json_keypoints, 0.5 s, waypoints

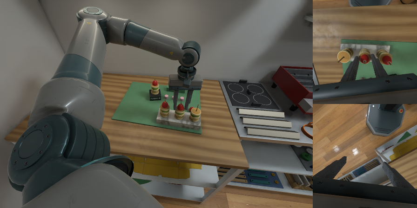R 463 -242 238, 0 0 -100, 0 100 0, 128. L 505 315 119, 0 0 -100, -72 69 0, 43. Base. Head 47 44. Camera 111 60 579, 49 53 -70, 73 -68 0
{"right": {"points": [463.0, -241.5, 358.3, 462.8, -315.5, 238.3, 462.8, -167.5, 238.2]}, "left": {"points": [505.3, 315.4, 238.7, 482.6, 336.8, 118.7, 527.9, 293.3, 118.8]}, "base": [0.0, 0.0, 0.000], "head": [0.820, 0.768]}

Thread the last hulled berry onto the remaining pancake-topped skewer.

{"right": {"points": [463.2, -240.8, 358.3, 463.0, -314.9, 238.3, 463.1, -166.9, 238.3]}, "left": {"points": [511.7, 315.0, 290.3, 488.4, 336.9, 170.5, 534.1, 293.8, 170.2]}, "base": [0.0, 0.2, -0.001], "head": [0.819, 0.768]}
